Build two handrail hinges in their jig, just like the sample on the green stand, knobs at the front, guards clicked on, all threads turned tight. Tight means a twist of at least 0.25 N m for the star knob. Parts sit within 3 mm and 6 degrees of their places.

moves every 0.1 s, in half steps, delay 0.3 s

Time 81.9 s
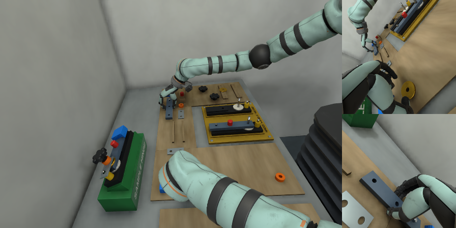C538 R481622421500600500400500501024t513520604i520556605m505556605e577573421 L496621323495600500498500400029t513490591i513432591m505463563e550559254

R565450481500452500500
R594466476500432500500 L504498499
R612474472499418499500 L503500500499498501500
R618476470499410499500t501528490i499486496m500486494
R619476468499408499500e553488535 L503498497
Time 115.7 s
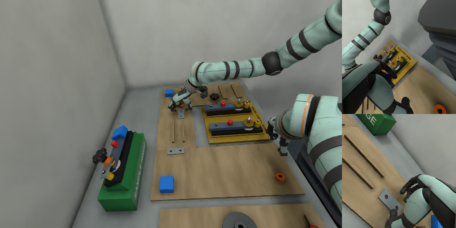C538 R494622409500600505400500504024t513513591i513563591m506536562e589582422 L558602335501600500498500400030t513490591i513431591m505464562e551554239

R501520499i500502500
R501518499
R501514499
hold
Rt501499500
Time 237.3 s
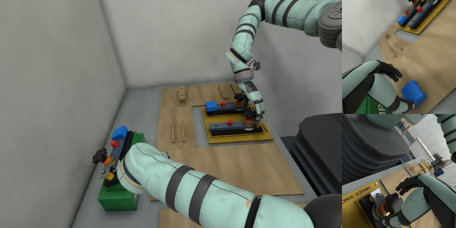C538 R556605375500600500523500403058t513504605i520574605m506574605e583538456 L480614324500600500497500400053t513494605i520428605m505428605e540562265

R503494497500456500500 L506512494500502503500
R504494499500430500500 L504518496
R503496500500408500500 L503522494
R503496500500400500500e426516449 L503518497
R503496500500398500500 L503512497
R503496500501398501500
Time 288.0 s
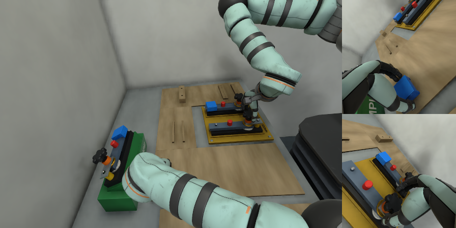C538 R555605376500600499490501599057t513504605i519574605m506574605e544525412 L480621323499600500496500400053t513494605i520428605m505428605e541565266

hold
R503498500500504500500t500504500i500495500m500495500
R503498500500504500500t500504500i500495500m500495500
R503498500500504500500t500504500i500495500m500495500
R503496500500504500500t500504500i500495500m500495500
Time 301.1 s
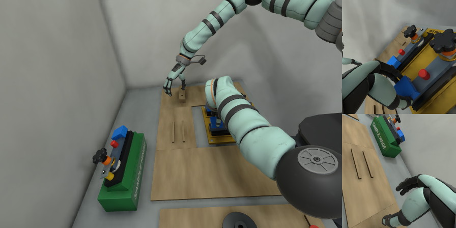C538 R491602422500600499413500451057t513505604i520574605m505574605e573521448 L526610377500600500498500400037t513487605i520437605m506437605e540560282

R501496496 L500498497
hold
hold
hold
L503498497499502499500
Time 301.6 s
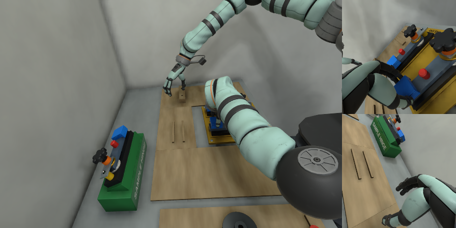C538 R491602421500600499413500451057t513505604i520574605m505574605e573521447 L526611377500600500499500400037t514487605i520437605m506437605e540560282

L504500496
L503502494
L501502496
L501502499
L501502499
L503502497
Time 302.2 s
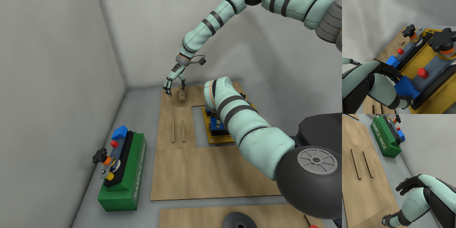C538 R491602421500600499413500451057t513505604i520574605m505574605e572521447 L526611376501600500498500400037t514487605i520437605m506437605e540561282

hold
L503498497
L501498499
hold
hold
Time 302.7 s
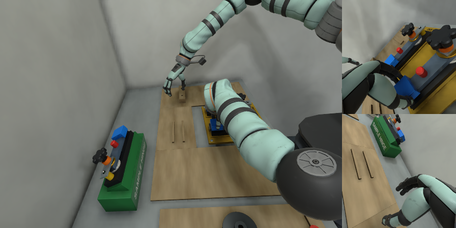C538 R491602421500600499413500451057t513505604i520574605m505574605e572521447 L526613376501600500498500400037t514487605i520437605m506437605e541562282

L504498499t501480495i499510498m499509498
L504500499t503462486i498519495m499518494
L504504499t506448470i497529489m499527488
L503510497t507447468i497530488m499528487
R503496497 L504514499t507447467i495531488m497529487
L503520500t508447467
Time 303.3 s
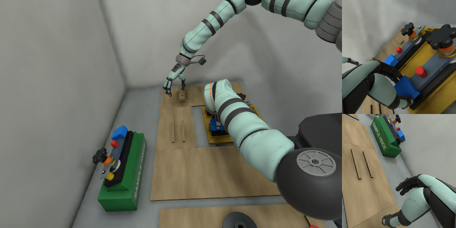C538 R491602421500600499413500451057t513505604i520574605m505574605e572521447 L526613376501600500498500400036t514486605i520437605m505437605e541562282

L501526499
L501530499m498529486
L503530497499502499500
hold
hold
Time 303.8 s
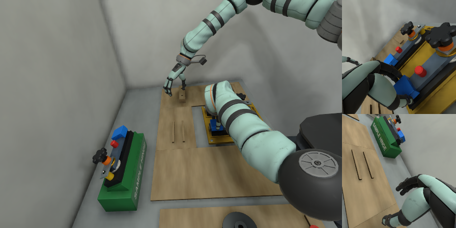C538 R492602421500600499413500451057t513505604i520574605m505574605e572521447 L526614376500600500498500400035t514485604i521438605m507438605e541563283

hold
L501514496t507447469i496528489m500526489
L501506496t505452476i496525492m500523492
L503504497t504457482i497521494m500520494
L503500497t503464487i499518495m499516495
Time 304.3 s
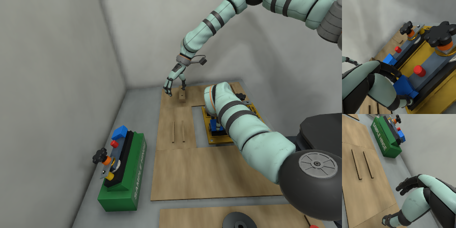C538 R492602421500600499413500451057t513505604i520574605m505574605e572521447 L526615377501600500497500400035t513486604i521439605m504439604e541564283

L500498497t502469491i499515497m501514496
L501496499t502471492i499514497m500513496
L503496497t501473493i498513497
Lt501474493i498512497m499511497
Lt501475494
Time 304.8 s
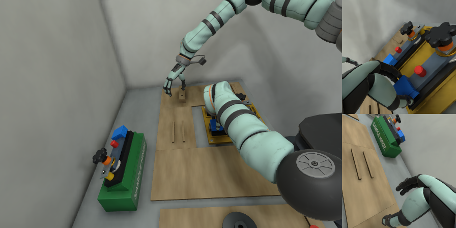C538 R491602421500600499413500451057t513505604i520574605m505574605e572521447 L526614377501600500497500400036t514487605i521438605m506438605e541563283

Lt501476494
Lt501482496i499509498m500508498
Lt500494500i500503500m500503500
Lt500501500i500499500m500499500
Lt500501500i500499500m500499500
Lt500501500i500498500m500498500
Lt500501500i500498500m500498500
Lt500505499i500494500m500494500
Li500493500m500493500
Lt499503500i500495500m500495500
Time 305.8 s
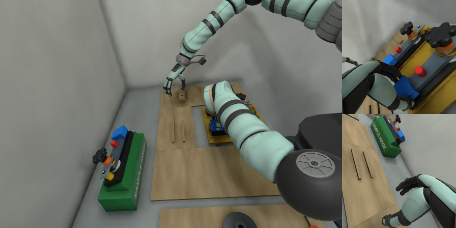C538 R491602421500600499413500451057t513505604i520574605m505574605e573521447 L526614376501600500497500400041t514490605i521436605m505436605e541563283

Lt499500500
L503496497i499500500
L503488497
L500478497
L496466493
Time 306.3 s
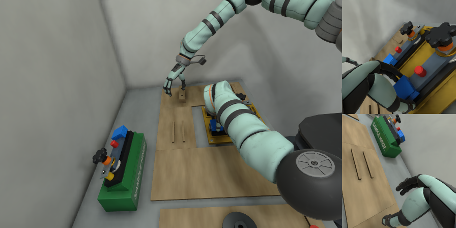C538 R491602421500600499413500451057t513505604i520574605m505574605e573521447 L526614376501600500497500400052t513494604i521429605m505430605e541563283

L490460487
L475462471
L460470455500498500500
L449470447501498501500
L446472444
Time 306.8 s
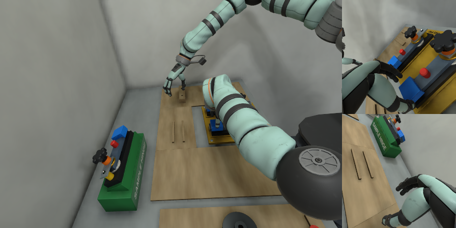C538 R491602421500600499413500451057t513505604i520574605m505574605e573521447 L525608375501600500497500400051t513493604i520429605m505429605e540559281

L460484455
L476500473499498501500
L490502487
hold
hold
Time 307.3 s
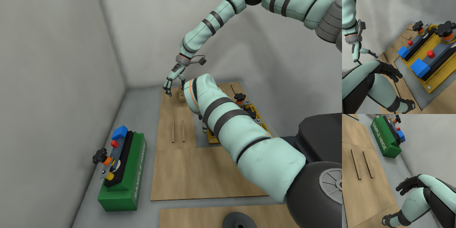C538 R491602421500600499413500451057t513505604i520574605m505574605e573521447 L512602363501600500498500400051t513493604i520429605m505429605e538557272

hold
hold
hold
hold
hold
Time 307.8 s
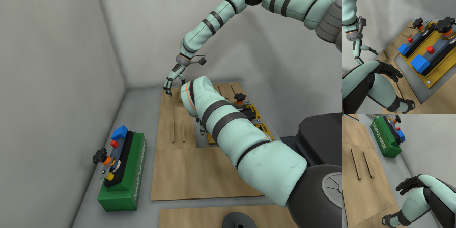C538 R491602421500600499413500451057t513505604i520574605m505574605e573521447 L511602361500600500499500400051t513493604i520429605m505429605e538557272

hold
hold
hold
hold
hold
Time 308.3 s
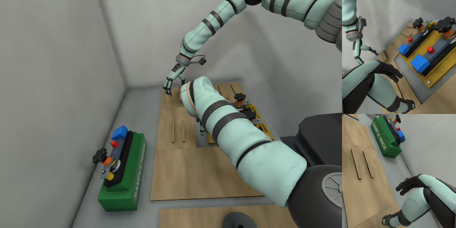C538 R491602421500600499413500451057t513505604i520574605m505574605e573521447 L511602361500600500499500400051t513493604i520429605m505429605e538557272

done
